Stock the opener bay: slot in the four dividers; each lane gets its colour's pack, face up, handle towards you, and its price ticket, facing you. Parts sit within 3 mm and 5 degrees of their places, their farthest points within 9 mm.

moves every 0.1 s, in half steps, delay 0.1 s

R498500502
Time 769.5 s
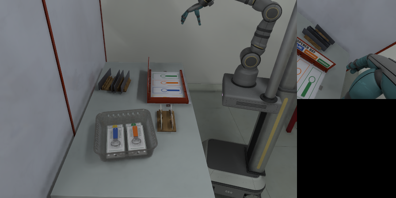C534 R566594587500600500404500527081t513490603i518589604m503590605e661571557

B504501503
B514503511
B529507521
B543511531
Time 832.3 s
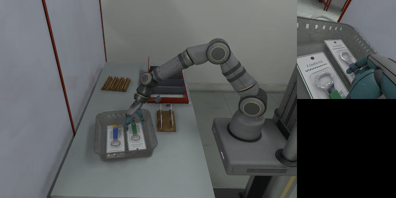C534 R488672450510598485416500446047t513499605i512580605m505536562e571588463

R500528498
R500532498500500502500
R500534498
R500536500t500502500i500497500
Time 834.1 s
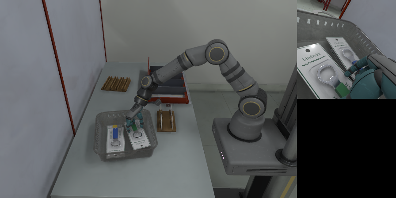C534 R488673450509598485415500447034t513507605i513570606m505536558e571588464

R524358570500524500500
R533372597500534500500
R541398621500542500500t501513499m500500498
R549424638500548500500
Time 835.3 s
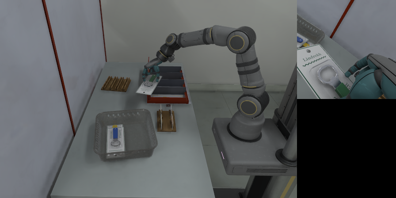C534 R507641506498598483401500513034t512507605i512570606m505537553e592576464

R555504662502556500500
R557504661502556500500
R557502661502556500500
R557504661502558500500
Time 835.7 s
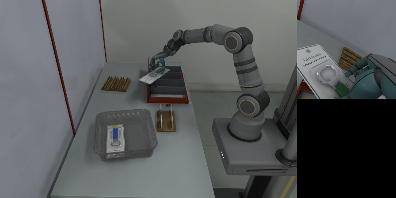C534 R516642531493599485409500542034t512507605i512570606m505537553e590579469

R555504660502558500500
R555504660502558498500
R555504660502556498500
R555506660502556498500
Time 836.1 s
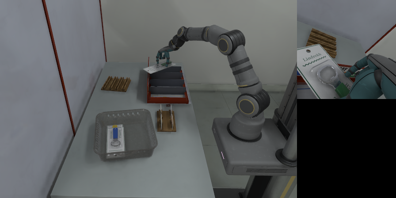C534 R525643557489599488427500568034t512507605i512570606m505537553e587585478

R550520650502554500500
R547542638502550500500
R538570613502542500500
R528594586502530500500
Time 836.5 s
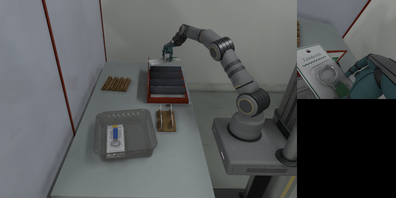C534 R533645581487599492450501586034t512507605i512570606m505537553e583597491

R517602555502520500500
R509592529
R503568514
hold
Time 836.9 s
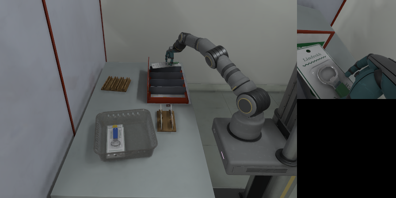C534 R537660592486599494462500593034t512507605i512570606m505537553e582610498

hold
hold
R498500498
hold
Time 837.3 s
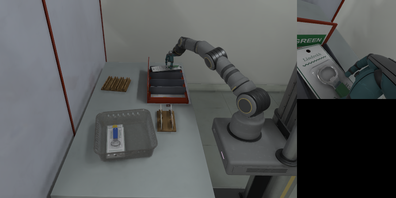C534 R537665593486599494463500593034t512507605i512570606m505537553e582611499

hold
hold
hold
R500498498
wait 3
R500504498500512502500
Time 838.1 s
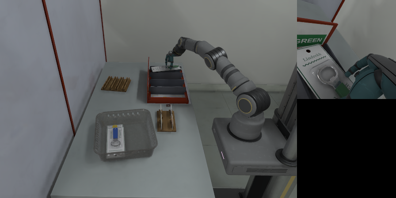C534 R537665593486599494463500593034t512507605i512570606m505537553e582611499

R502512500500522502500
R504530500498526502500
R504548500496522500500
R504560500496516500500
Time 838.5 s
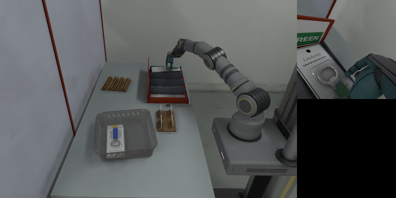C534 R537667593484599496472500596034t512507605i512570606m505537553e580610498

R502564500496508500500
R502556500
R500546500
R500528500
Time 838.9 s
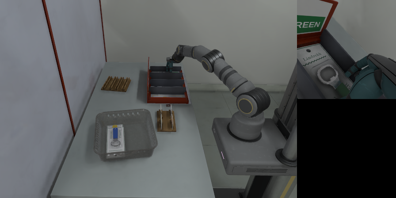C534 R538676593484599494477502597034t512507605i512570606m505537553e579614498

Rt501510499i501490499
Rt500503500i500497500
Rt500499500i500501500
Rt500499500i500501500
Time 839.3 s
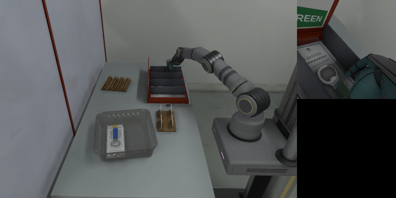C534 R538680593484599494477502597035t512506605i512571605m505537553e579615499

Rt500499500i500502500
Rt500499500
hold
R498494498t500499500
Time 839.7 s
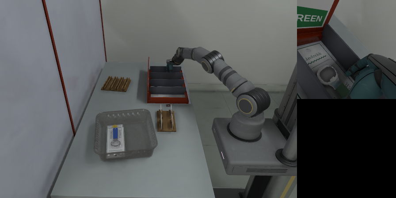C534 R538680593484599494477502597038t512504605i512573605m505537553e579615499

R498490498
R500482498
R500478500
R500482500
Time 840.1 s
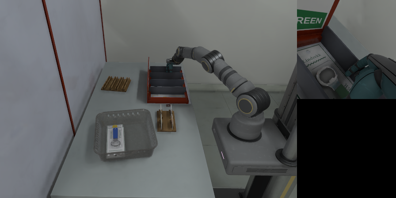C534 R538678593484599494477502597039t512504605i512573605m505537553e579615499

hold
Rt500501500i500501500m500499503
Rm500499506
Rm500499506
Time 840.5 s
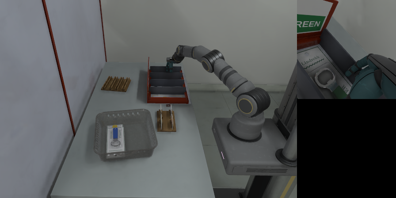C534 R538677593484599494477502597038t512504605i512573605m505537555e579614498

Ri501501500m500500505
R500488498m500500504
R500468498t500499500
R498440498
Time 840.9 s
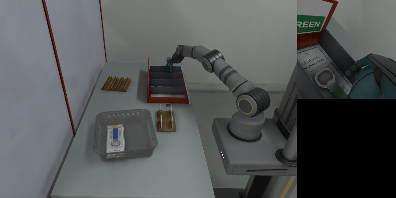C534 R538676593484599494477502597038t512504605i513574606m505536561e579614498

R497414494
R488396475500492500500t500496500i500504500e498454474
R475386442500482500500
R455396406500468500500
